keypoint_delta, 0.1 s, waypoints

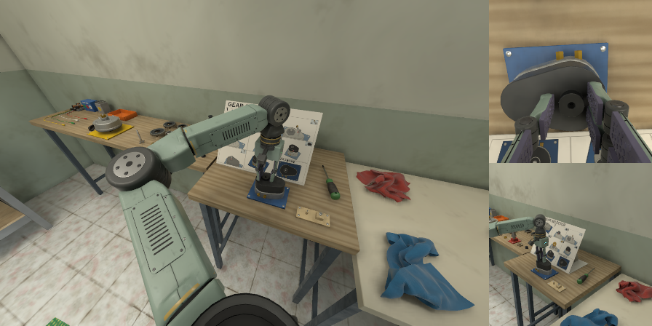R 81 414 447, 0 100 0, -91 0 41, 34. Base. Camera 1358, 0 62 78, 100 0 0

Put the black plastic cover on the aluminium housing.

R500498500500500500500500500 B501500500
